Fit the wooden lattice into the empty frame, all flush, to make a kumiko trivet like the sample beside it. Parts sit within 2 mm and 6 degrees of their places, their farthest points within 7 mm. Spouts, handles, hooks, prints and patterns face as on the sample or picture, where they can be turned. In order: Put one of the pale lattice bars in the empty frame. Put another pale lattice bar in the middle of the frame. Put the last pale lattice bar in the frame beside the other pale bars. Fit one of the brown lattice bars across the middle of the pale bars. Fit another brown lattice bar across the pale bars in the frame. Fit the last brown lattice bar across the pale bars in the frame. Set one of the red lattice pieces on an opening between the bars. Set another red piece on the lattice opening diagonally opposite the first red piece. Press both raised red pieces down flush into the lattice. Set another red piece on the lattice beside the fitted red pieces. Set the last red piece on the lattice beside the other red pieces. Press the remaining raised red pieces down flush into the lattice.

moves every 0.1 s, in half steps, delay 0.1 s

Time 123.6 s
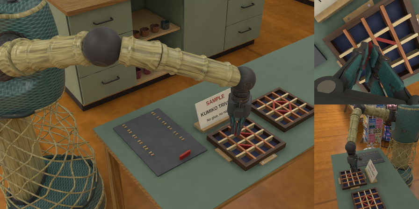C536 R567727519501599510598501481007e456623492

R504518501e505512503
hold
hold
hold
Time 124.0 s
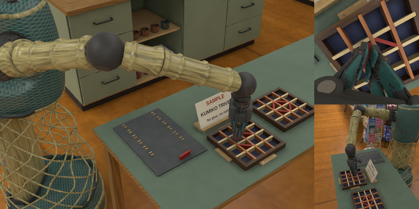C536 R568729519502599510598500482007e457625492

R500506500
R500510500
R500510502
R500506500500500498500
R498504498
